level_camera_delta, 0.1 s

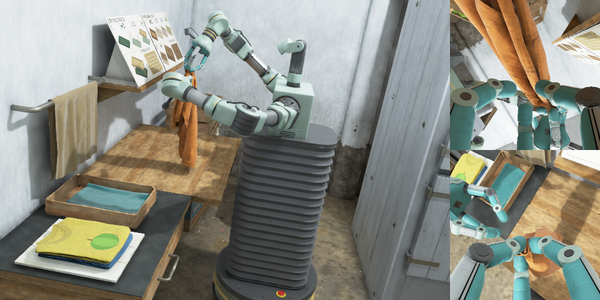R -120 308 1771, -44 79 -42, 4 49 87, 3, tips 0 -6 146, 5 8 147, -13 2 145. L -122 383 1684, 10 26 96, -100 0 10, 25, tips 0 22 146, 17 -10 145, -17 -10 145. Base. Camera 1593, 4 35 94, 99 -11 0

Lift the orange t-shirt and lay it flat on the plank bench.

R500500500500500500528t500525482i470477470m531487476 L500504522501504499509t500503501i505497502m495498502 B500500500
